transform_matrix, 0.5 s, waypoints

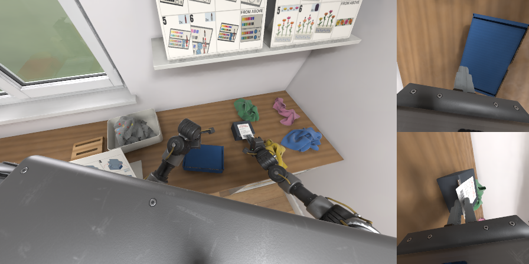R 584 -209 83, 84 31 -44, 41 15 90, 10. L 455 82 156, 27 -14 -95, -96 -16 -25, 0. Base. Head 12 58. Camera 118 14 807, 52 11 -85, 21 -98 0
right matrix: -0.346 0.412 0.843 0.584 0.938 0.148 0.313 -0.209 0.004 0.899 -0.437 0.083; gripper: 0.010
left matrix: 0.113 -0.956 0.271 0.455 -0.978 -0.155 -0.139 0.082 0.175 -0.250 -0.952 0.156; gripper: 0.000
base: 0.000 0.000 0.000
head: 0.209 1.012

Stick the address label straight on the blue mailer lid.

right matrix: -0.346 0.415 0.842 0.582 0.938 0.154 0.310 -0.209 -0.001 0.897 -0.442 0.091; gripper: 0.000
left matrix: 0.113 -0.956 0.272 0.455 -0.978 -0.155 -0.140 0.081 0.176 -0.250 -0.952 0.156
head: 0.211 1.009
